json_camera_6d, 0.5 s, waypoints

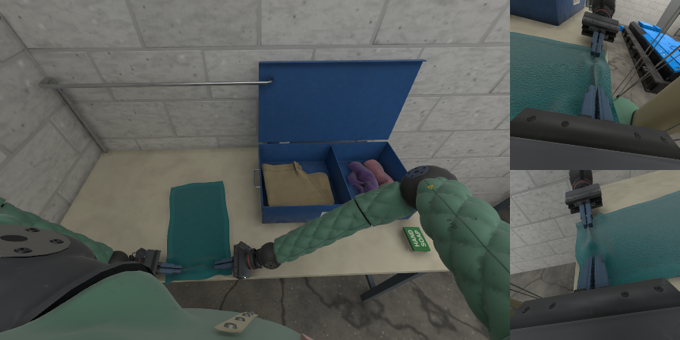R -136 357 808, -92 28 26, -5 -76 64, 4. L -285 368 797, 92 23 31, 3 76 -64, 4. Base. Head 20 49. Camera 861, 0 -65 -76
{"right": {"position": [-0.136, 0.357, 0.808], "rotation": [-0.377, -0.581, -0.721, -0.049, -0.765, 0.642], "gripper": 0.004}, "left": {"position": [-0.285, 0.368, 0.797], "rotation": [0.384, -0.604, -0.698, 0.031, 0.764, -0.644], "gripper": 0.004}, "base": [0.000, 0.000, 0.000], "head": [0.351, 0.851]}

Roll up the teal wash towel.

{"right": {"position": [-0.136, 0.338, 0.794], "rotation": [-0.285, -0.514, -0.809, -0.076, -0.830, 0.553], "gripper": 0.004}, "left": {"position": [-0.286, 0.349, 0.784], "rotation": [0.299, -0.531, -0.793, 0.003, 0.831, -0.556], "gripper": 0.004}, "base": [0.000, 0.000, 0.000], "head": [0.350, 0.851]}
